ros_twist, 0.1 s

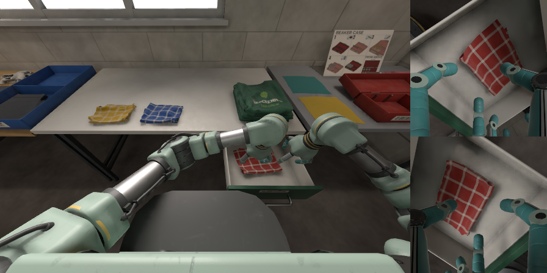R 431 -361 835, 25 1 -97, -97 0 -25, 73, tips 0 -45 147, 39 22 147, -38 22 147. L 432 -208 835, 26 -9 -96, 97 0 26, 72, tips 0 45 147, 38 -22 146, -38 -22 147. Base. Head 0 49. Camera 103 -4 1341, 66 0 -75, 0 -100 0

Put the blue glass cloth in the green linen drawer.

right_twist: {linear: {x: 0.079, y: 0.100, z: 0.116}, angular: {x: 0.06, y: 0.14, z: 0.00}}
right_gripper: {position: 0.074}
right_thumb: {thumb_x: 0.000, thumb_y: 0.000, thumb_z: 0.000}
right_index: {index_x: 0.000, index_y: 0.000, index_z: 0.000}
right_middle: {middle_x: 0.000, middle_y: 0.000, middle_z: 0.000}
left_twist: {linear: {x: 0.083, y: 0.106, z: 0.120}, angular: {x: -0.01, y: 0.12, z: 0.03}}
left_gripper: {position: 0.073}
left_thumb: {thumb_x: 0.000, thumb_y: 0.000, thumb_z: 0.000}
left_index: {index_x: 0.000, index_y: 0.000, index_z: 0.000}
left_middle: {middle_x: 0.000, middle_y: 0.000, middle_z: 0.000}
cmd_vel: {linear: {x: 0.000, y: 0.000}, angular: {z: 0.00}}
head: {pan: 0.00, tilt: 0.00}
